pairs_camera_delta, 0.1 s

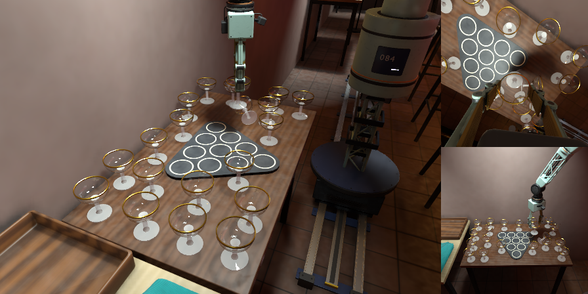R 67 -245 1106, 2 81 59, -1 -59 81, 85. Base. Camera 647, 0 -82 -57

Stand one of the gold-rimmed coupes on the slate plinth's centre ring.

position x=-22 y=+46 z=-31 rotation rx=-1.0 ry=+3.1 rz=+3.4 grip=-9 | base forward=+0 left=+0 turn_left=+0.0
